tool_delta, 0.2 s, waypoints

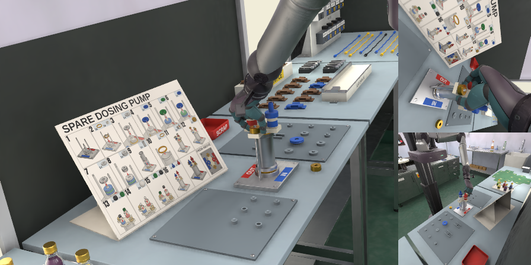R 89 410 1177, 34 87 37, -75 1 66, 18, tips 18 23 124, 16 68 125, 7 44 65, -10 43 58, -22 41 52. Base. Camera 1369, -4 32 95, 99 13 0

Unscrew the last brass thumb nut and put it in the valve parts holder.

R503501496525500547494t497505500i499497500m499499509r500497508l501498507 B500500500
